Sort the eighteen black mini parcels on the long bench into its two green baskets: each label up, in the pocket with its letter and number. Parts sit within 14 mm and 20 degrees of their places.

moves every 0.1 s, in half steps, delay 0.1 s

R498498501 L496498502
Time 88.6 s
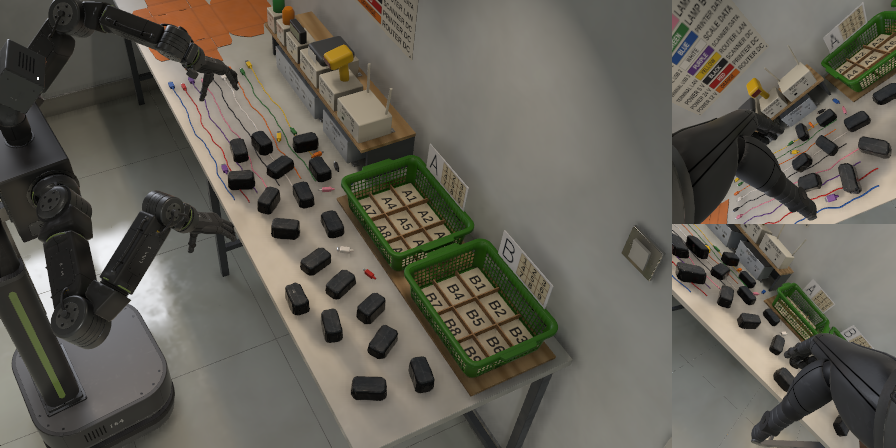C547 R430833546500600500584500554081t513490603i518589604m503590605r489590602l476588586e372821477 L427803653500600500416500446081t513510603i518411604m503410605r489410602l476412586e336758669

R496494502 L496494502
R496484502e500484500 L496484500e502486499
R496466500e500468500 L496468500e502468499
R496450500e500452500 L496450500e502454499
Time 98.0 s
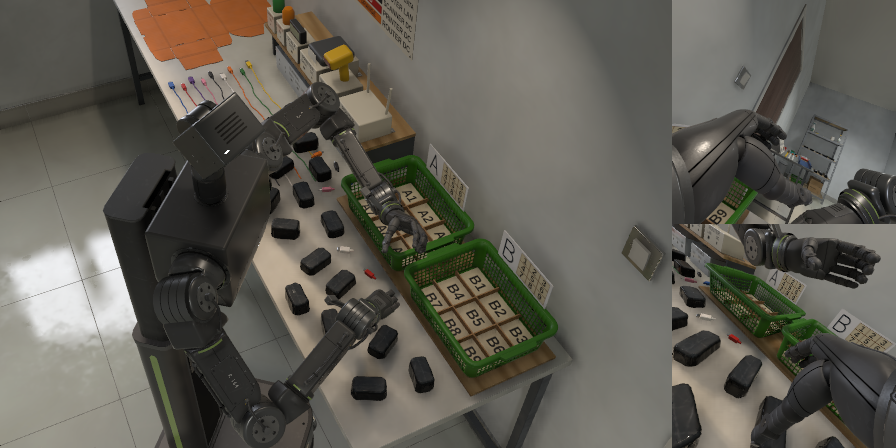C547 R528863523495597522567487573081t512488603i517591604m503591604r489591601l476590585e473845443 L541826540477508403415547524066t513500605i518421606m503421605r490421602l476420590e490797634

R502524587466500490500e588452563 L478512545486502498500
R499518559476500492500e564460546 L484510531490502498500
R498508532487500496500e537474528 L490504516
hold
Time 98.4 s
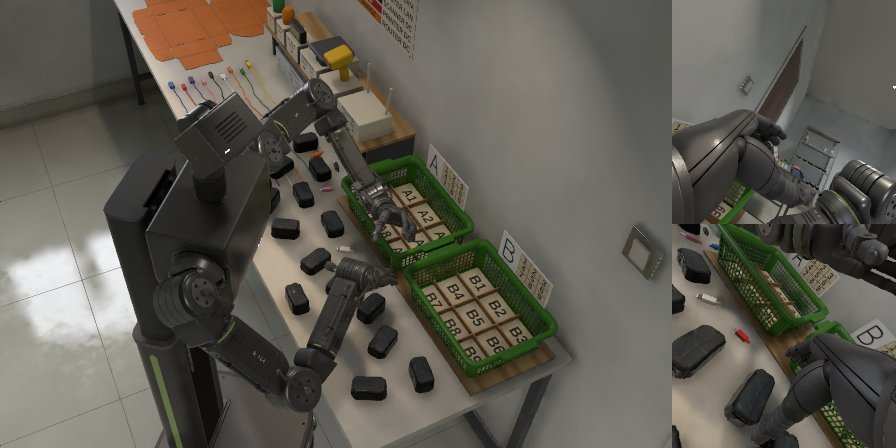C547 R529868537499600501566499575081t512488603i517591604m503591604r489591601l476590585e485838452 L538828548476500403416550521066t513500605i518421606m503421605r490421602l476420590e488796635

hold
hold
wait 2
R496500497 L496498497
hold
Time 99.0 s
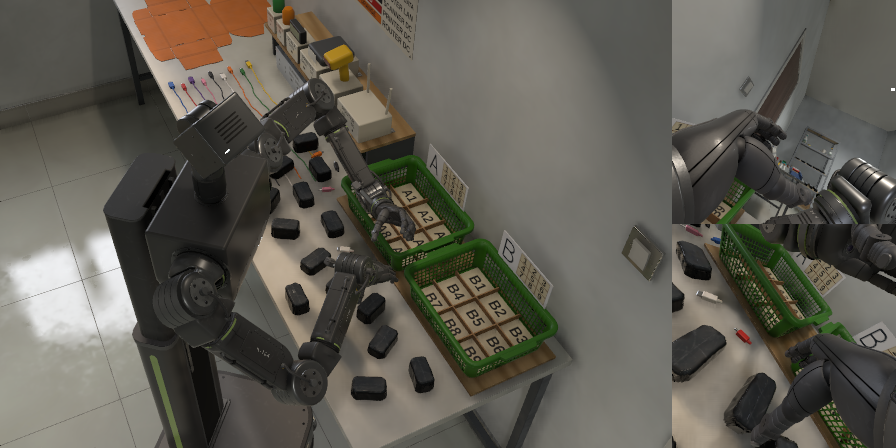C547 R529868538500600500566500575081t512488603i517591604m503591604r489591601l476590585e486837452 L537828548475500403416550521066t513500605i518421606m503421605r490421602l476420590e488796635

hold
hold
R497500499
R496516497
R496534497500502500500
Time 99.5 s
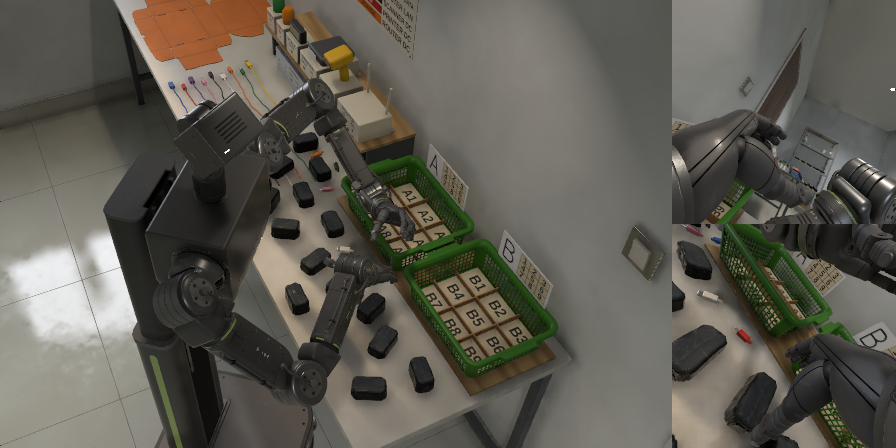C547 R529868538500600500566500575081t512488603i517591604m503591604r489591601l476590585e485838452 L537828548475500403416550521066t513500605i518421606m503421605r490421602l476420590e488796635

R495560496
R495576496499504498500
R495576496
R496560497t500503501i500496502m500497501r500497501l500498502
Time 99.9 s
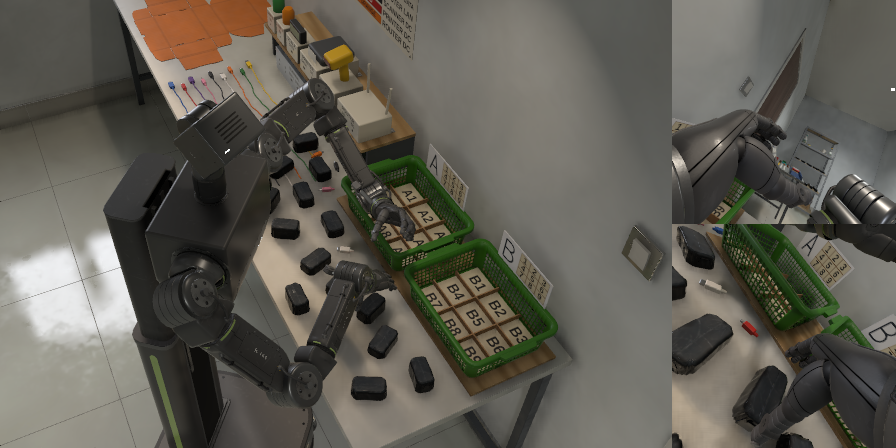C547 R528879538500600500567500574081t512488603i517591604m503591604r489591601l476590585e481841452 L537828548475500403416550521066t513500605i518421606m503421605r490421602l476420590e488796635

R498538496t500508502i500491502m500492501r500491501l500494504
R499518498t500512502i500488502m500488501r500488500l500490505
R499506498t500507501i500502499m500488500r500488500l500490505
Rt500495499i500506499m500488500r500489500l501492503
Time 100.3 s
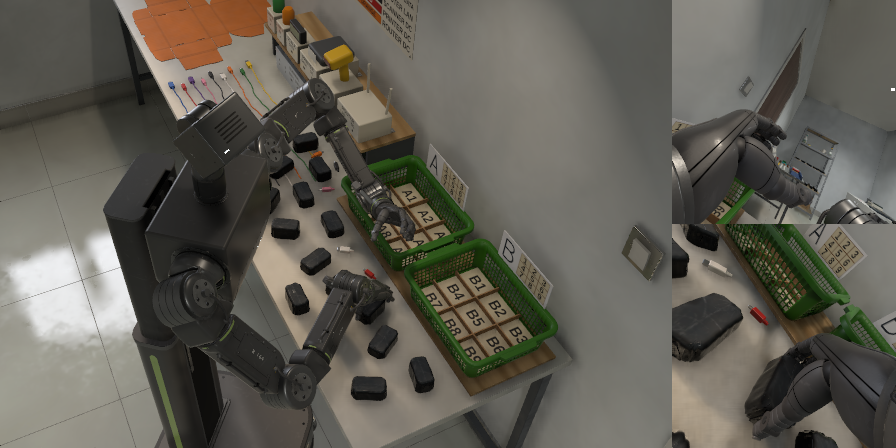C547 R528885538500600500567500574076t513494604i517583605m504583605r489581602l476582589e480843453 L537828548476500403416550521066t513500605i518421606m503421605r490421602l476420590e488796635

Rt500506502i500496501m500501500r500499500l500498501 L499498498
R496498497t500517503i500489502m500501500 L498498496
R496486497t500530503i500486502m500501500 L500498491
R498468496m500496500r501499500 L501498484
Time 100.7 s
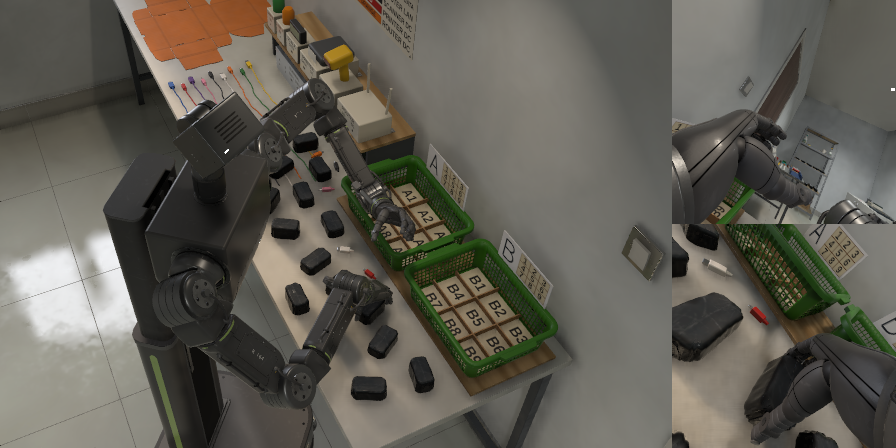C547 R528885538500600500567500574077t513493604i518583605m503583605r489580602l476578591e480843453 L537828548475500403416550521066t513500605i518421606m503421605r490421602l476420590e488797635

R500440496502502499500t501520501i500489501m500493500r501496500 L503498476500502500500
R500416491508504498500i499487502m500491500r501495501 L504498469
R503394467522514491500m500492500 L507500461502504499500
R510382441539524484500t500519502 L508500453
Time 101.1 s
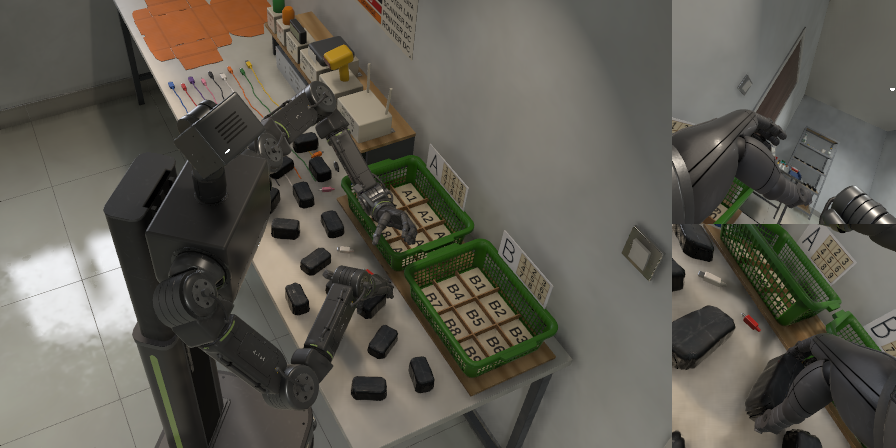C547 R529875537501600502569498573074t513496604i518583605m504583605r489580602l476578591e481841449 L538828544474500403416550522066t513500605i518421606m503421605r490421602l476420590e490799633

R512378418552532478500e445510405 L509500444502504499500
R512384409560534476500t499520502i500489502m500494501r500498500 L509498435
R512398404562536475500 L512500427502502499500
R513418402563536479500 L514500421502502499500
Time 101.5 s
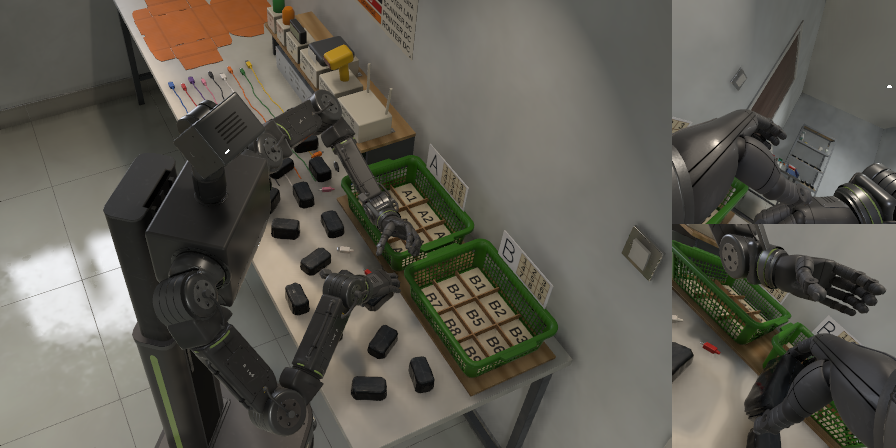C547 R532854524516594531578468553074t513496605i518583605m503583605r489580602l476578591e469843433 L540829534472501404417550524066t513500605i518421606m503421605r490421602l476420590e495805629

R512450400565534482500 L513498419
R510484396567532486500 L513498419
R505522396570526491500 L510498423500496500500
R504544397570518496500 L507498427
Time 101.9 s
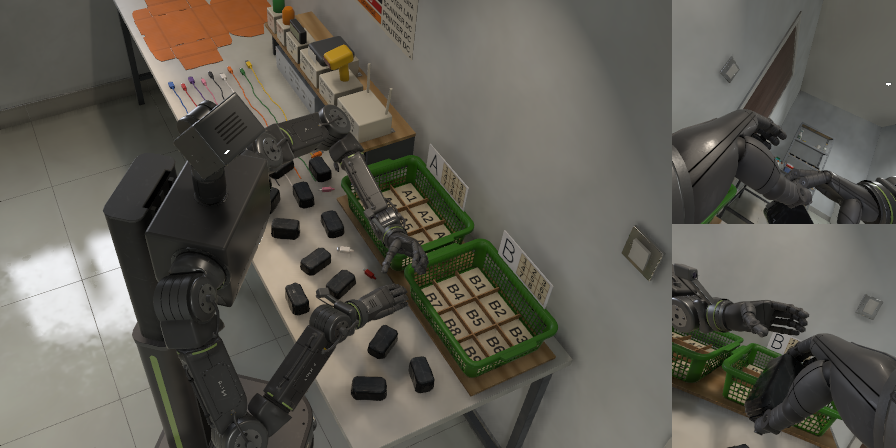C547 R535845508534573559582446520074t512496605i518583605m504583606r489580602l476578591e448847423 L543829520471501404417550526066t513500605i518421606m503421605r490421602l476420590e501813622

R503530400573508498500 L506498436500494500500
R505496403574498500500 L505498444
R507450409574490500500 L503498453498494501500
R507418418571486502500 L502498461
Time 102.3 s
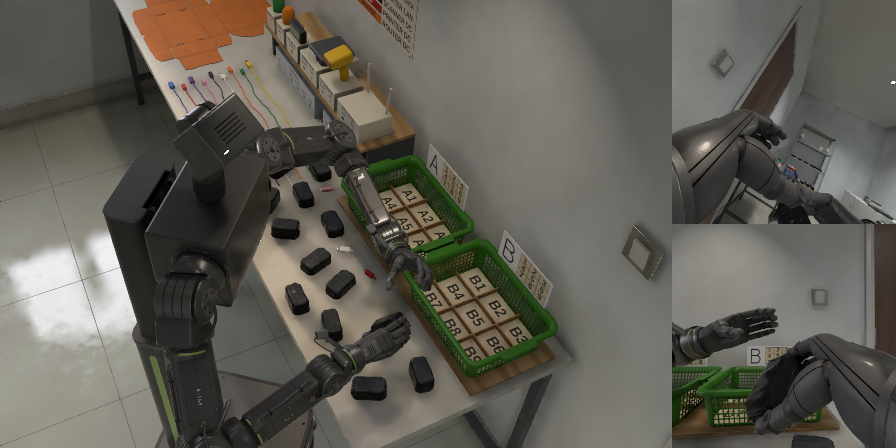C547 R535847491536541584582443492074t512496605i518583605m503583606r489580602l476578591e442838411 L545828508473501404417550523066t513500605i518421606m503421605r490421602l476420590e504819616

R507404431561484500500 L501498470
R503408449549484500500 L501498479500498500500
R502426465535486498500 L499498489
R501446479524490499500t501519502m500494500r501497500
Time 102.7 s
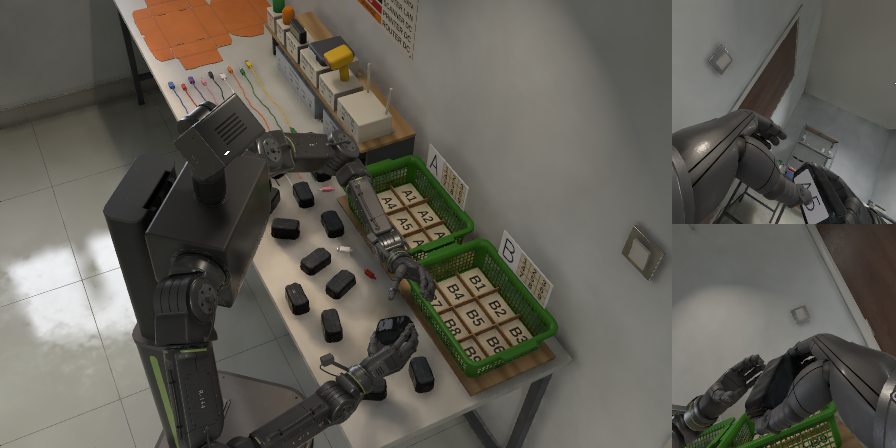C547 R537830480528509596584449480074t512496605i518583605m503583606r489580602l476578591e446826401 L545828503475500403416550522066t513500605i518421606m503421605r490421602l476420590e505822613

R500468491513494500500
R498484496506498499500
hold
hold
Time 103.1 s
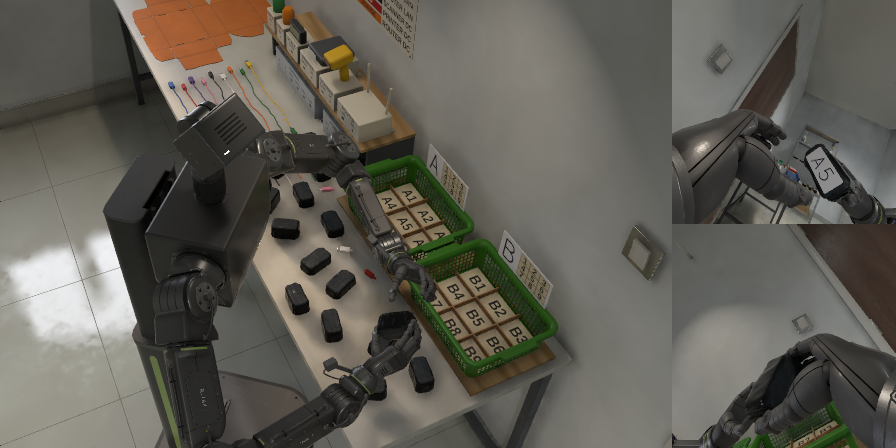C547 R537824478524501597584450479074t512496604i518583605m503583606r489580602l476578591e447825400 L546828503475500403416550521066t513500605i518421606m503421605r490421602l476420590e505822613

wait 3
R499498503t502520502i499489501
hold
L496498502
hold
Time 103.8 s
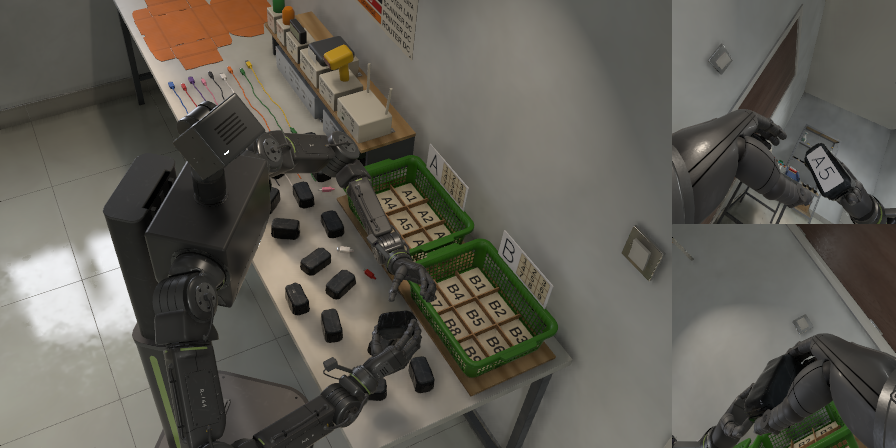C547 R537824478524500597584450479074t513496605i517582605m503583606r489579602l476578591e447825401 L546828503475500403416550521066t513500605i518421606m503421605r490421602l476420590e505822613

hold
hold
R497500504501500506500 L497498499497500495500t500499500i500501500m500502500r500502500l501502501
R499500507503500514500 L496498497496500488500i500499500m500501500
R504500512506500526500t500520502 L495498496494500479500t500492500i500502500m500502500
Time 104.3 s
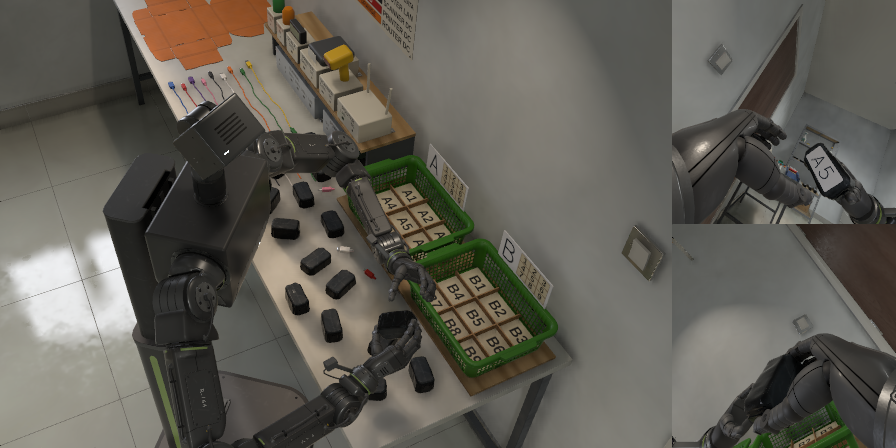C547 R537824478524501597585452479074t513496605i517582605m503583606r489579602l476578591e447825401 L545828503475500403417551521065t513500605i518422606m503422605r490421602l477421590e505822612

R507502514509500536500 L495498496492500471500t499500500i500500499m500501500
R509504518513500547500 L494496492491500460500t500494500i500503500m500502500
R511504521513500556500 L494496492489500452500t500502500i500501500m500501500
R510504524513498561500t499519501 L492494488485500445500
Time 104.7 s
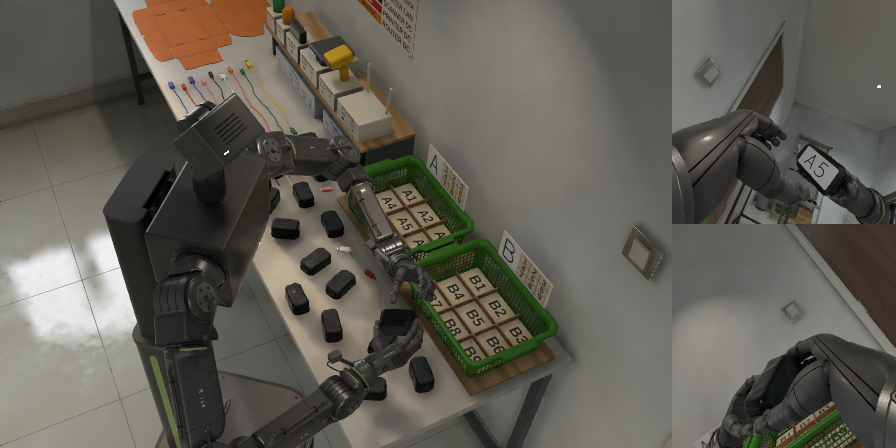C547 R539825481524500597594474477074t513496605i517582605m503583606r489580602l476578591e446828402 L545828502476500403428567518060t513495605i518423605m503424605r490422602l477422591e506824609

R510504524513498561500e497548538 L492496488483500441500m500499500
R508504521513500556500e502544539 L492496488484500443500
R506504517511500548500e507536535 L491496487486500446500
R505502513509502536500e510522524 L490496480488500454500
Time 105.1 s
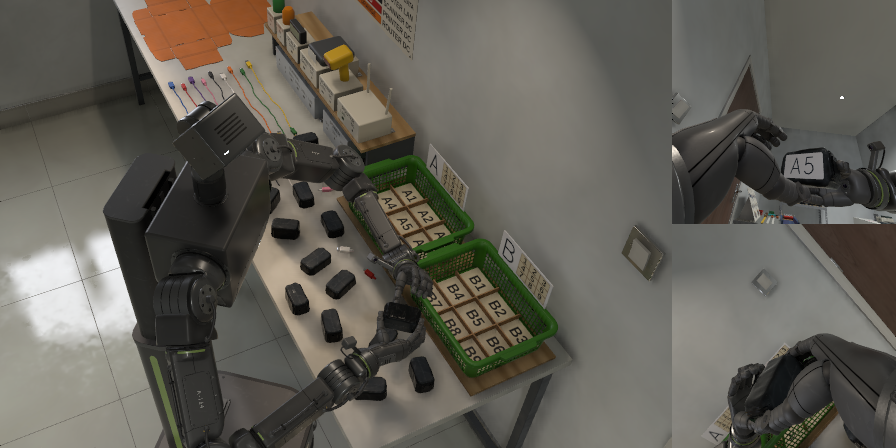C547 R541826485523501597597511477074t512496604i517582605m503583606r489580602l476578591e446835408 L544827500476500403456589511061t513497605i518424606m503423605r490422602l477422591e509827602

R503500510506500526500e513512516 L488496472492500466500
R501498506e509506509 L487498466496500479500
Re506502504 L487498466t500499500i500501500m500503500r500503500l500502501
L492498475t500494500i500507500m500508500r500508500l500508501
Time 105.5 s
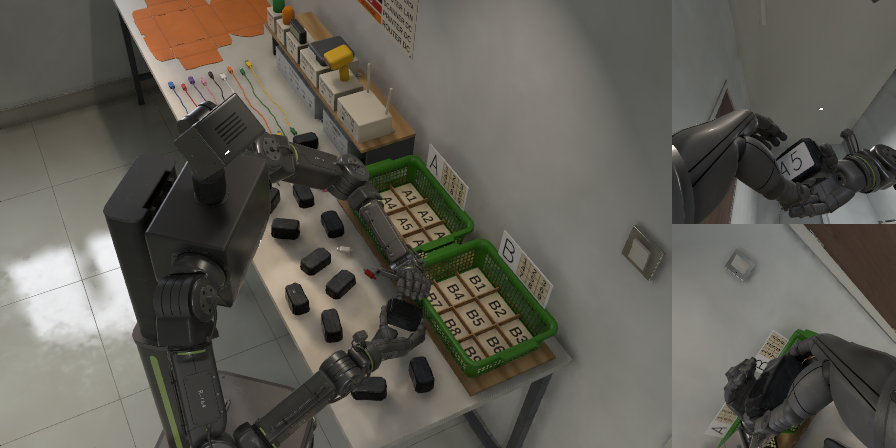C547 R542827486523501597594527478074t512496604i517582605m503583606r489580602l476578591e447837411 L542827495475500403474596506062t513497605i518424606m503423605r490422602l477422591e512829597

L495498485t500490500i500510500m500512500r500512500l500512501
Lt500490500i500510500m500512500r500512500l500512500
Rt500514502i500492502m500495500 Lt500491500i500511500m500512500r500512500l500511500
R499500503t500505501i500497501m500498500r500499500 L497498504t500502500i500506500m500501500r500501500l500503500
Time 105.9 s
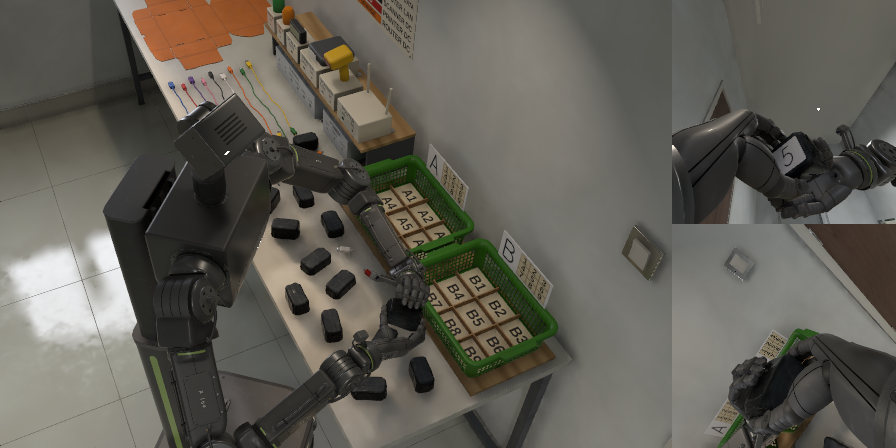C547 R542827487523501597594526478074t512496604i517582605m503583606r489580602l476578591e447837411 L542827492475500403475597506044t513490605i518434606m503434606r490434602l477435592e512830595

R500498504500500500500t500499500i500501500m500501500r500501500 Lt500494499i500501499m500500499r500501500
Rt500499500i500501500m500502500r500502500l500501499 L497500504t501485498i500502499m500501499r500502499
Rt500499500i500502500m500502500r500503500l500502499 Lt501480497i500505499m500503499r500502499
Rt500499500i500502500m500503500r500503500l500503499 Lm500504499
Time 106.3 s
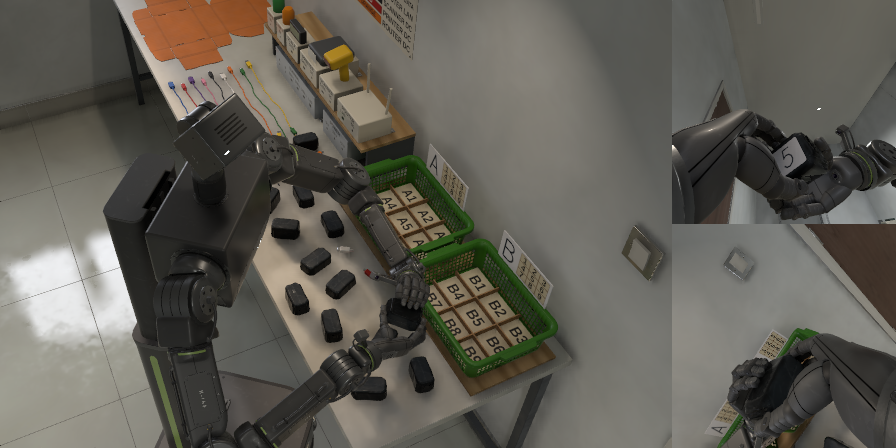C547 R542827487523501597594527478079t512493604i517585605m503584605r489581602l476578590e448837411 L542827492476500403475597507043t513490605i518435605m503434605r489435602l477436592e512829596

R497500499t500496499i500505499m500506500r500507500l500507497 L499498503t501480497i500510499m500508499
R494500488t501492497i500508497m500509498r501510498l500509495 L501498515
R491502478498500496500i501507497m500506498r501509498 L506498529501498502500
R491512482492500484500t501496498i500503498 L511504539510492506500l500501500
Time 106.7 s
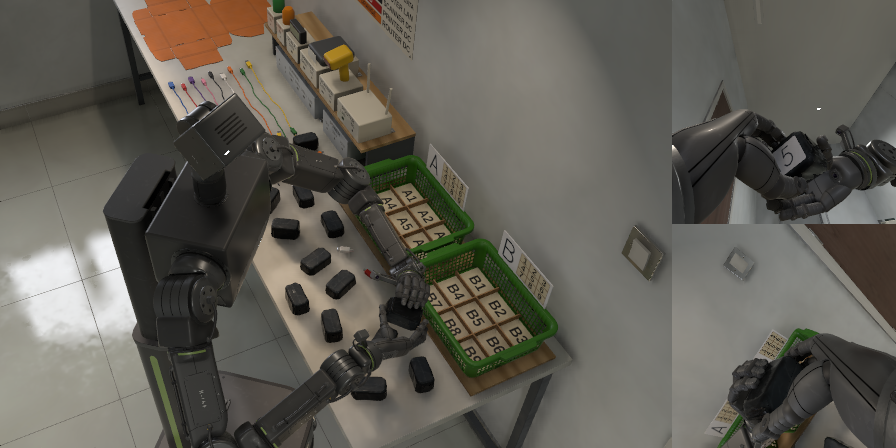C547 R542827486523501597594527478081t513487602i517591603m503591605r489590601l477586587e447836409 L542827494476500403475597507042t513489605i518435606m503435606r489435602l477436592e511829597

R492526497485500467500t500500499i500501499l500503498 L518508545520484512500
R493540513479502450500t500501500 L526514552531476520500
R493548522475502438500t500503502i501500500m500498501r500499501 L534518557538468526500
R497554524472500431500t500502501i500500499m500502499 L538520561544464529500t499481496
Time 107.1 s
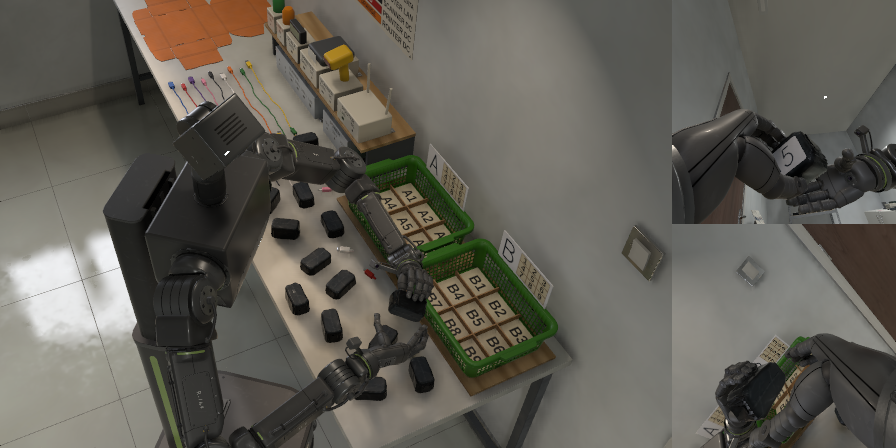C547 R541832485524505597597504476081t513486601i517589604m503593604r490593600l477587586e445836409 L546829502485511402465592516042t514489605i518435606m503435606r489435602l477437592e507824608

R497556521467494431500t500501501i500502500m500499501 L537524564548462532500
R501554515464486433500t500501500 L540524569549460534500
R504550507460476440500 L539524577548460532500
R507544501457466446500 L537524586546458533500
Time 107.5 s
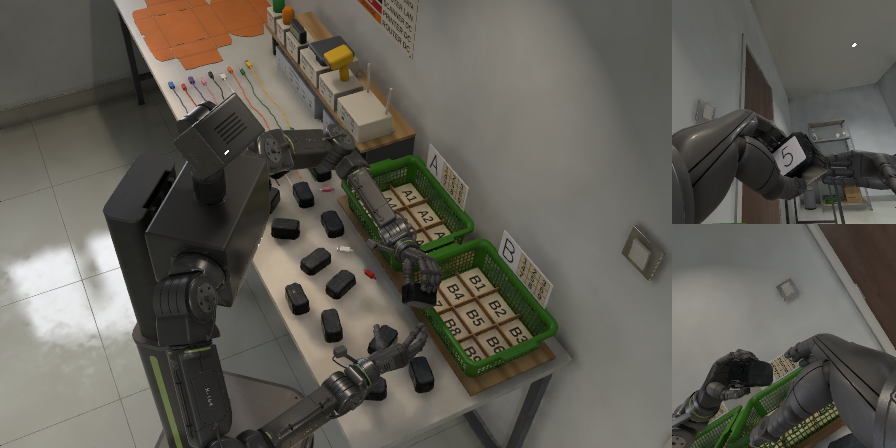C547 R541842489524514596590460484081t513488602i517590604m503592604r490592601l477587586e455830407 L554834514503538408442576529042t513490604i518436606m503435606r489435602l477437592e500816621

R509538495453460452500 L537526594543458532500
R511532490451456457500 L533528604541460531500
R514528488450454463500 L530528612538460530500
R519526488447452466500 L527526623537458528500
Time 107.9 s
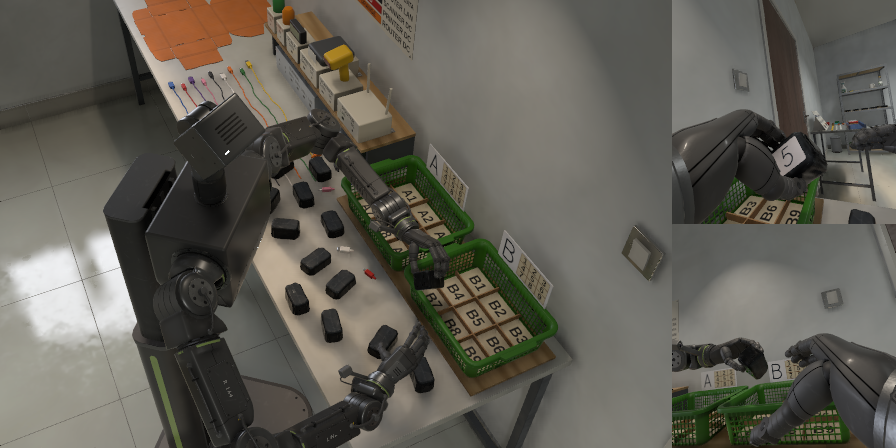C547 R542850488508536593573435519081t513488602i517591603m503592605r490592601l477588586e469819406 L561840531514562423422555530042t513490604i518436606m503435606r489435602l477437592e489814629

R521524492446450469500 L523526632535454529500
R522524495444450470500 L514524637534452527500
R521524498443452471500 L504524640534450527500e447472529
R523524502443454471500 L492522639536450527500e450470525
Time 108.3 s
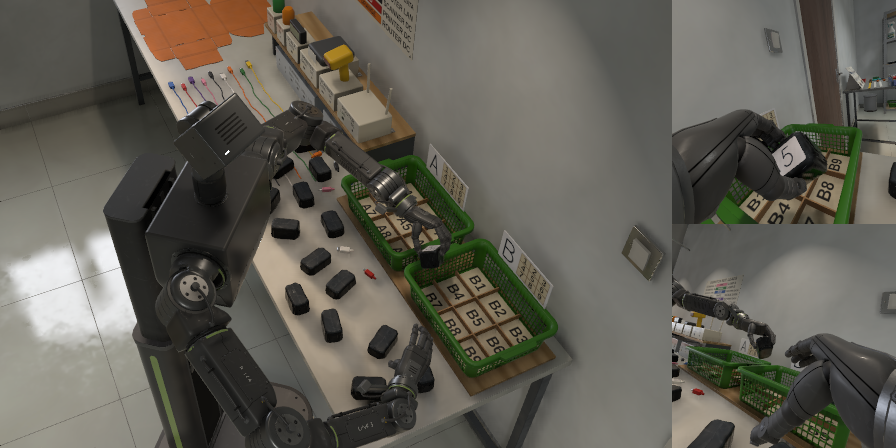C547 R546856486492564577549435559081t513488602i517591603m503592605r490592601l477588585e483808411 L565846555519580443407534516042t513490604i518436606m503435606r489435602l477437592e478810634

R524524503443454473500 L485520638538448526500
R525522505442454474500 L481518638538448526500
R526524507441454472500 L478516637538446526500
R525524510443454471500 L474516634538448526500
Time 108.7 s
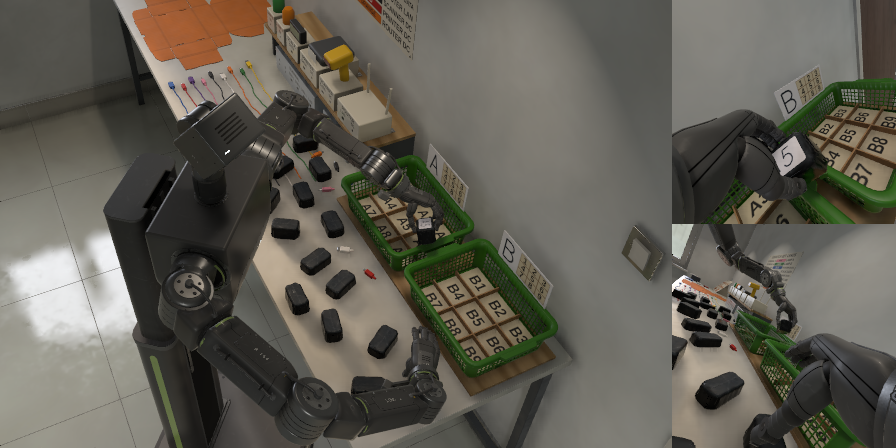C547 R550861486487587547518455588081t513488602i517591603m503592605r490592601l477588585e495799421 L563850580519593468402517492042t513490604i518436606m503435606r489435602l477437592e470807637

R525524510443456473500 L472514626537450524500
R522520509450460476500 L473512610533456521500
R517518507458466479500 L476510593528462519500e498486505
R512514505467474483500 L480508571522472513500
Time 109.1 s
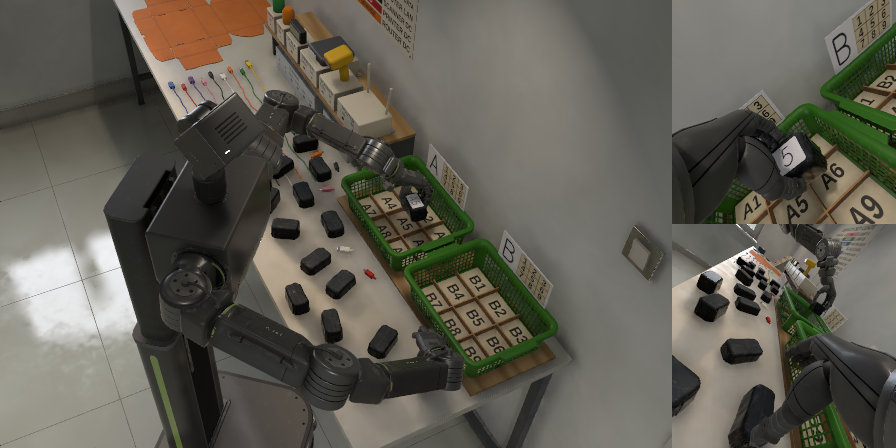C547 R555866487494599514488485598081t513488602i517591603m503592605r490592601l477588585e504792434 L558853602510599492406507467042t513490604i518436606m503435606r489435602l477437592e466807638

R508510503476482488500 L485504550516480510500
R504504503 L492502529510488506500
R499500503494496496500
L497498504
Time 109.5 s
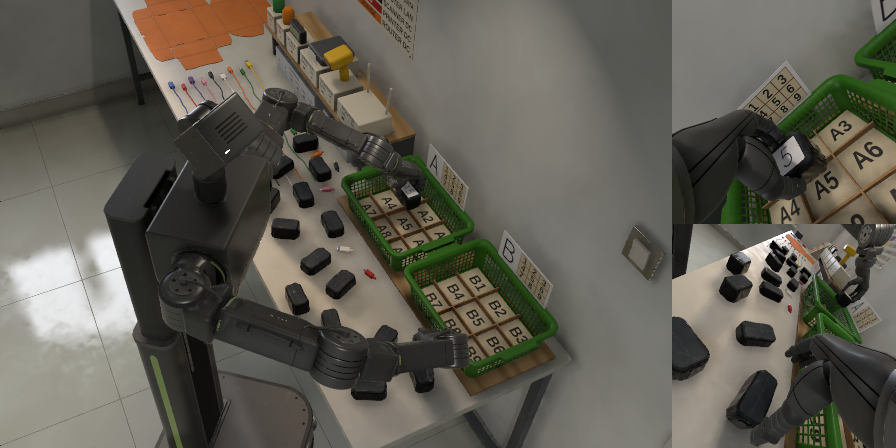C547 R557868487500600500477500597081t513488602i517591603m503592605r490592601l477588585e506790438 L556854611505600502410505457042t513489604i518435606m503435606r489435602l477437592e467806638

hold
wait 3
R496498497 L496498497
R495498496
hold
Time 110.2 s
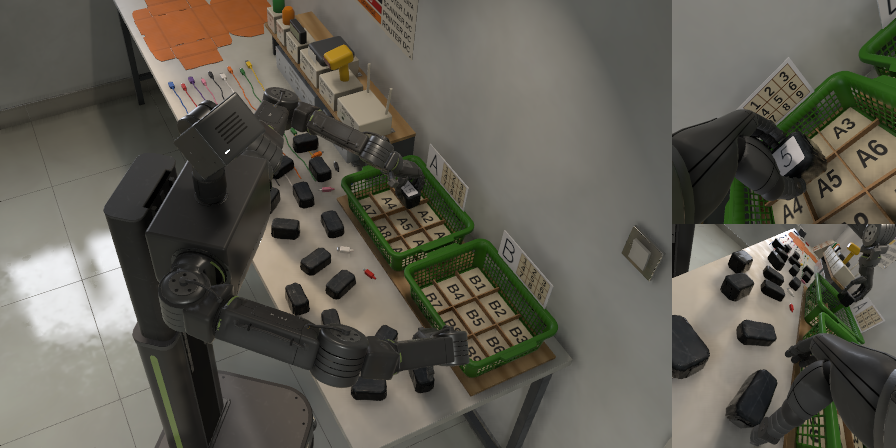C547 R557868487500600499477501597081t513488602i517591603m503592605r490592601l477588585e506790438 L556854611504600502410505456042t513489604i518435606m503435606r489435602l477437592e466806638

hold
Lt499481497i499510498m501508497r501502500l500501500
hold
hold
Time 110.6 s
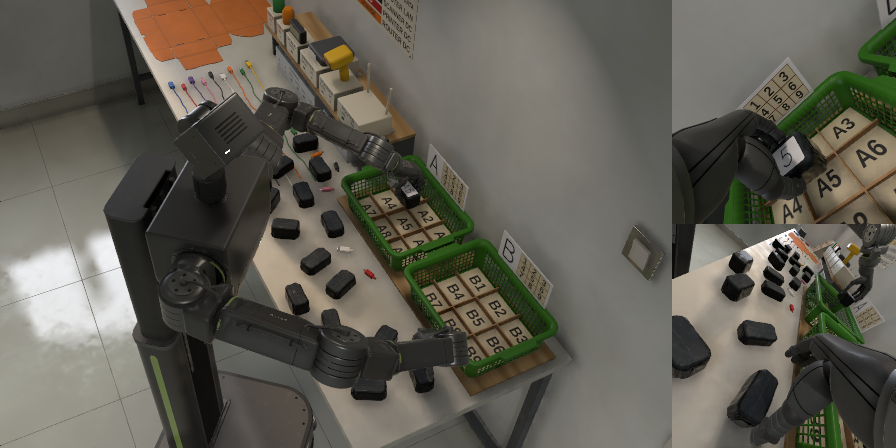C547 R557868487500600499477501597081t513488602i517591603m503592605r490592601l477588585e505790438 L556854611504600502410505456042t512490604i517436605m503436605r490435602l477437592e466806638

R497516499 L497512499502500499500
R496534500 L497530499503500501500
R494560501 L498556501505502502500
R492574502500502500500 L498574501505504502500t501480497m500507498
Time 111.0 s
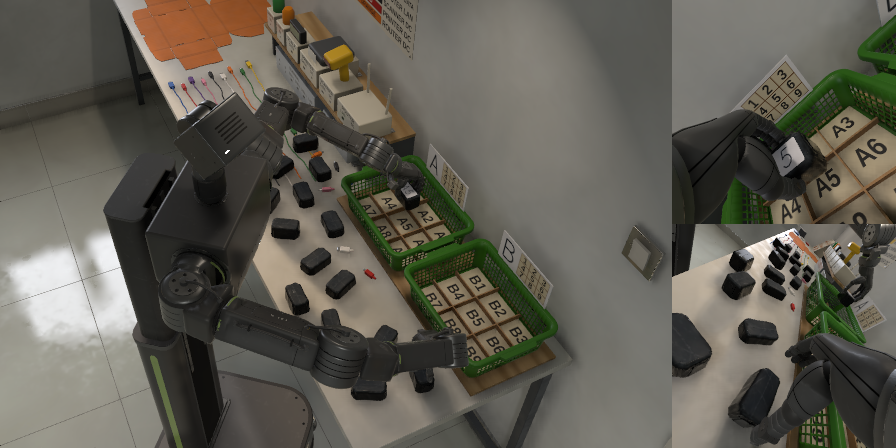C547 R557872487500600500477500597081t513488602i517591603m503592605r490592601l477588585e505794439 L556858611504600503410505456042t512490604i517436605m504436605r490435602l477437592e468806638

R494574501 L496586502505504502500e524504494
R496560500t500502501i500498501m500496500r500497501l500498501 L496588500
R496536500t500507502i500492502m500491500r500491501l500493504 L496574500503500501500
R496518500t500510502i500489502m500488500r500488501l500490505 L496556497t501485498i500507499m500505499r500501500
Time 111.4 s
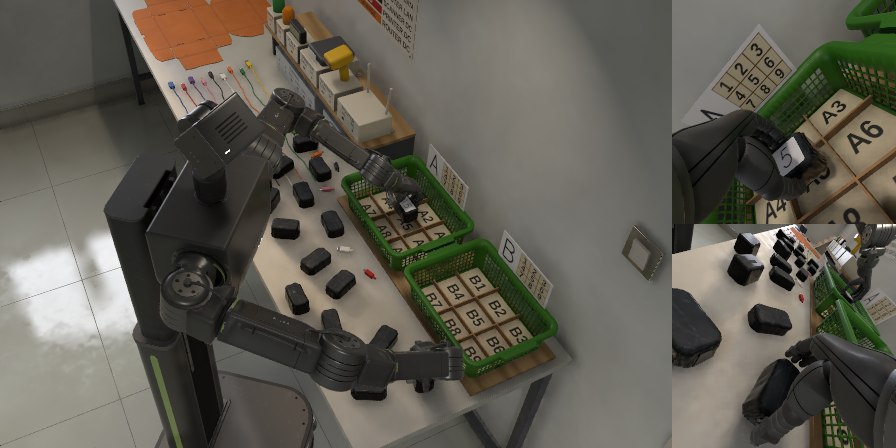C547 R556884488499600500478500597081t513489603i517590604m503589605r490591602l477586587e505802444 L556873612503600506409505458042t512490604i517436605m503436605r490435602l477437592e471808637

Rt500509502i500496501m500488501r500488500l500489504 L496532497t500495500i500502500m500502500
Rt499503501i500507499m500487501r500488500l500489503 L497514499t500501500i500499500m500499500r500499500l500499500
Rt500508502i500498501m500499501r499500500l499500500 L497504499t500501500i500499500m500499500r500498500l500498500
R499498498t500518502i500491501m500499500r500499500 L497496499t500501500i500498500m500498500r500497500l500497500
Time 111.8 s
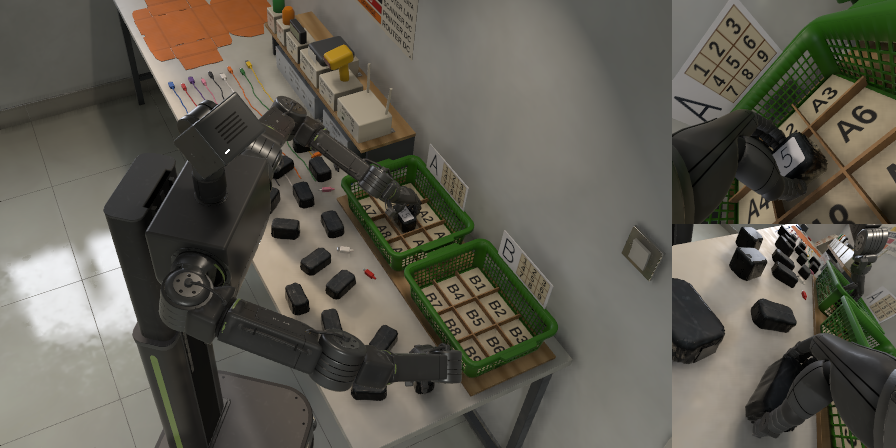C547 R556885488500600500478500598079t513491603i517587605m503579606r490578602l477573592e505803444 L555879612502600506409505458045t512492604i517435605m503435605r490435602l477437592e470812635

R499484498t500527502i500486502m501498500l500505499 L499482498t500502500i500498500m500498500r500497500l500497500
R497466499502500499500m501494499 L497462499t500504500i500497500m500496500r500496500l500496500
R496436497503502501500t499521501m501492500r501496501 L498434501t500503500
R495412494507506501500 L496414493497502499500
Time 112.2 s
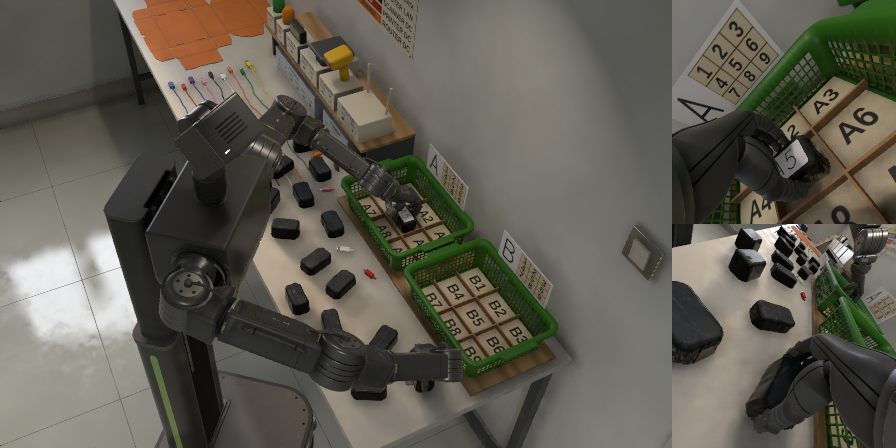C547 R556882488500600500478500598073t514497604i518583605m503583605r489581602l477578591e505799441 L556875612503600506409505458050t512495604i517432605m503432605r490431602l477433592e470808637

R487384488522518507500m500492500 L501408459487508493500t500498500i500498500l500495500e495468512
R482366482536530513500r500497500 L506414420476514483500m500499500e493492504
R477354478549540517500 L512430384463522476500t500497500e496510497
R475356477555546519500 L514446365456526471500t500501500i500496500m500496500r500496500l500496500e503524492
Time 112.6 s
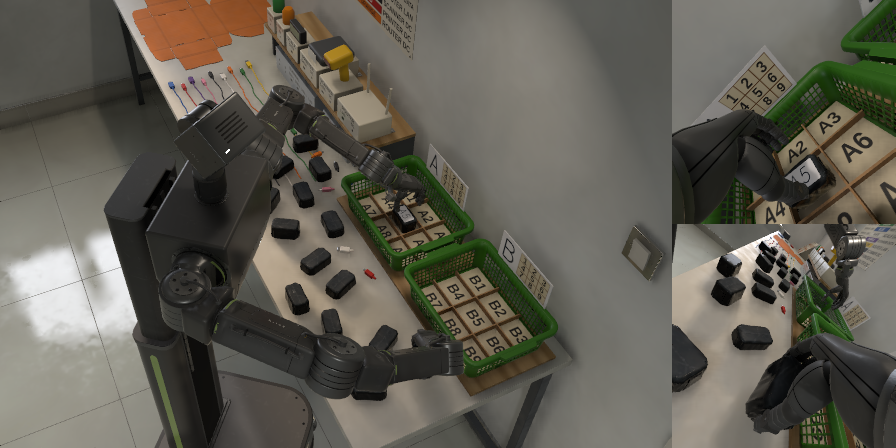C547 R554862486496599513490486599073t514497604i518583605m503583605r490581602l477578591e500788426 L557860603509600497408507462051t512494604i517430605m503430605r490430602l477428592e469805638

R475370477557550520500 L513460354451528469500t500507500i500492500m500492500r500491500l500493498e504538487
R475390481557550523500 L509464351445530467500t500507500i500492500e503554479
R476420488557550525500 L503466352441534467500m500495500e495566473
R474450493556550525500t498520501i499490502r501496501 L498468355438536467500e492574466
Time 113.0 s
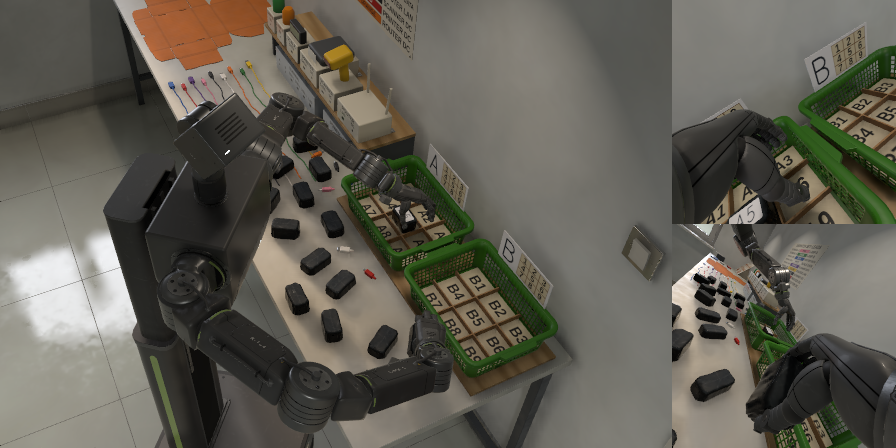C547 R550840484494588546522456587073t514497604i518583605m503583605r489581602l477578591e488786409 L560853577523591466404515475064t512499604i517422606m503423605r490421602l477421590e469813635

R477486498554552526500 L488472362437538469500l500499500
R477514503553552529500 L482472368437540469500
R476526501556548530500 L474472374437544474500
R472522498557544529500r501497500 L472468375436546476500
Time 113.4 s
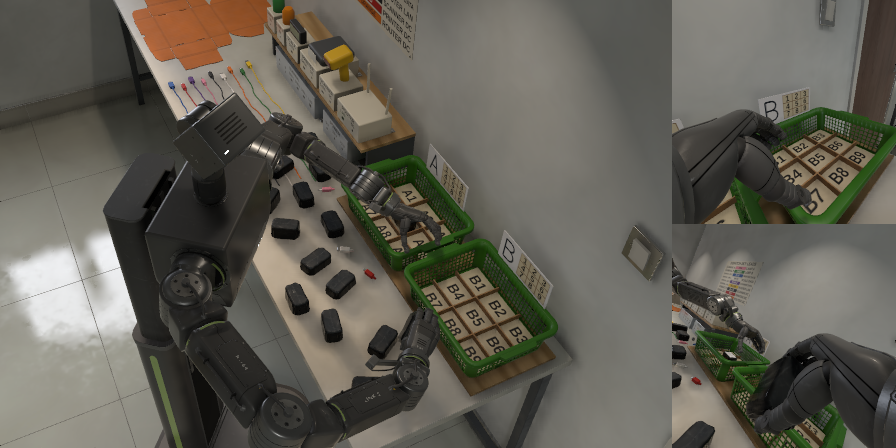C547 R547836485500568573554438558074t513496604i517583605m503583605r490581603l477578591e476799401 L559847552526567431404527490066t512500604i517421606m503422605r490421602l476420590e469824629

R472506489560540530500 L468462375438548480500
R469490482562538529500 L466458371439548482500
R469472475564534528500 L465454370441550485500
R468462472565530525500 L464452372444550486500
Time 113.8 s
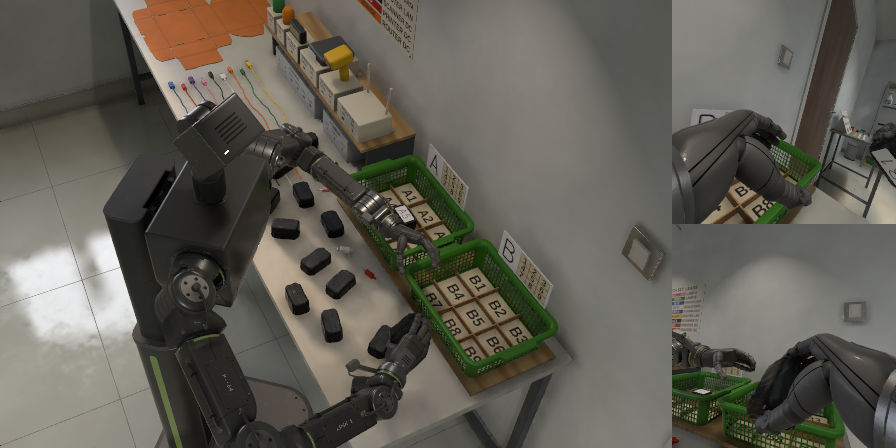C547 R542836484510540591575436519074t512496604i517583605m503583605r490582602l477578591e462814399 L553839528509534407407538505066t512500604i517421606m503422605r490421602l477420590e480827624

R470458473560524521500 L466454385452548489500
R474458475552520518500t501520501 L470460401460542491500
R479464481540516513500 L476470422470534495500e561516444
R486472485530512510500 L483478444479524495500
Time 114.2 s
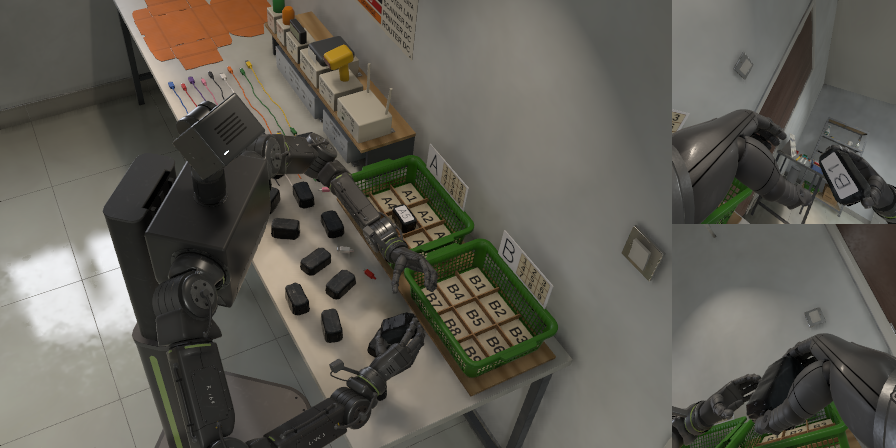C547 R538827479521509597583446488074t512496604i517583605m503582605r490582602l477578591e450822400 L547831508484507402413547517066t512500604i517421605m503422605r490421602l477420590e495829614

R489484492518506504500 L488486468489514497500
L493494486495506498500
hold
R499498503
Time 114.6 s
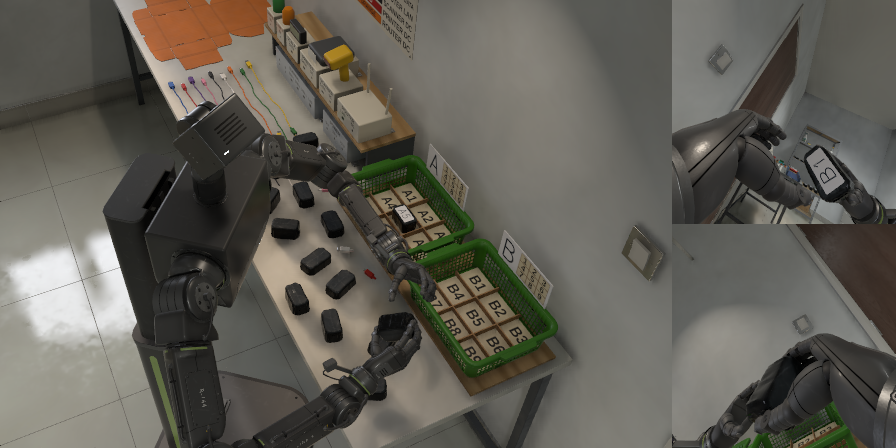C547 R537824478524500597584450479074t513496604i517583605m503582605r490581602l477578591e447824400 L545828503476500403416550521066t512500604i517421606m503422605r490421602l477420590e498831611

hold
hold
L498498501
R498500501 L499498503
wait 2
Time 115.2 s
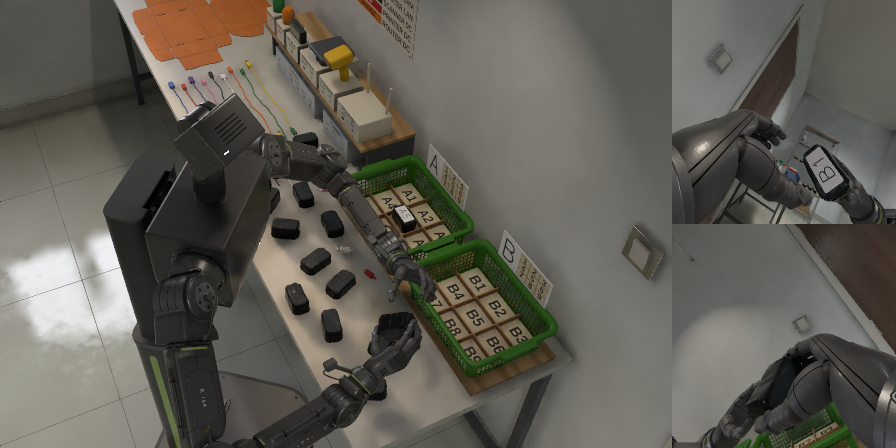C547 R537824478524500597584450479074t513496604i517583605m503582605r490581602l477578591e448824400 L545828503475500403416550521066t512500604i517421606m503422605r490421602l477420590e498831611

hold
R498500505499500494500 L497498499501500506500t500498500i500502500m500502500r500502500l500502501
R499500507495500487500 L496498497504500512500t500496501i500501500m500501500
R500502513494500474500 L495498496506500521500t501489501i500504501m500503500
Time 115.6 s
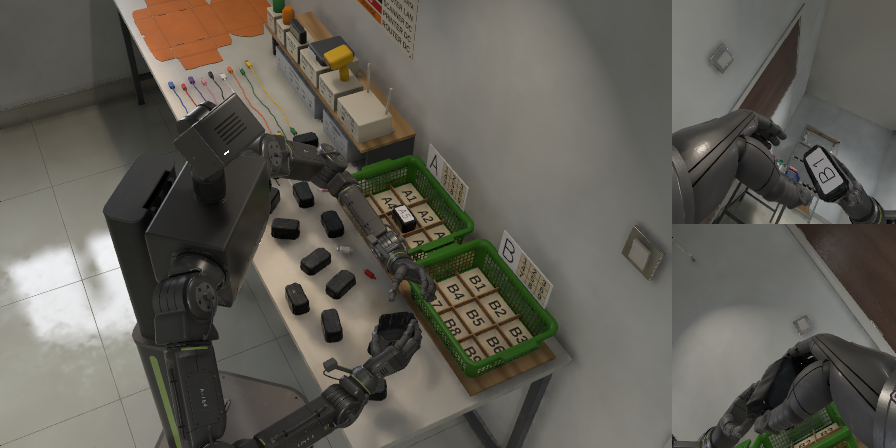C547 R537825479524500597582447479074t513496604i517583605m503582605r490581602l477578591e448825401 L545828503476500403414547521064t512499605i517422605m503423605r490422602l477421590e498831611

R501502515491500464500 L494496496508500529500t500497500i500501500m500501500
R502504521489500452500 L493494495509500540500t500493500i500504500m500502500
R503504523485500445500 L492494493513500547500t500505499i500499499m500499500
R503506528485500440500 L490494489515500555500
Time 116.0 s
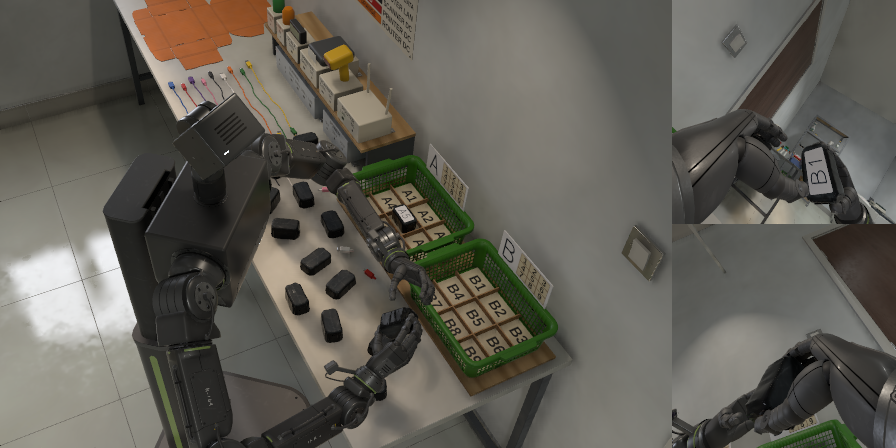C547 R538826482524500597566426484074t513496604i517583605m503582605r490581602l477578591e453829405 L545828501476500403406526524055t513492605i517426606m503424605r490423602l477422591e497829613

R503506528484500438500 L490492489517500559500m500499500
R504506525485500445500 L490492489516500557500
R502502521487500453500 L490492489514500554500
R501502515491500464500 L490494480511500544500
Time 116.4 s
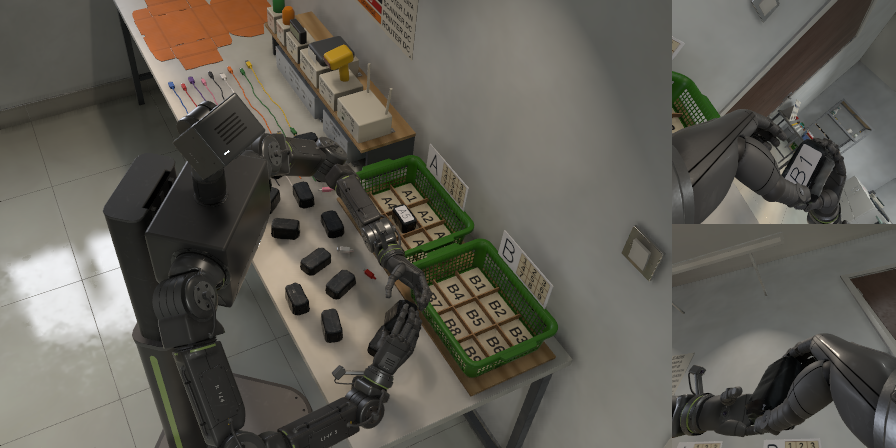C547 R539827486524500597536407491074t513496604i517583605m503582605r490581602l477578591e460832411 L544827500476500403404489524062t513498604i517423605m503423605r490423602l477422591e498828614

R498502510494500474500 L487494471507500532500
R498500505 L487496466505500518500
L487496466t500496500i500504500m500503500r500503500l500503501
R498498501499500498500 L490498476t500491500i500509500m500508500r500509500l500508501
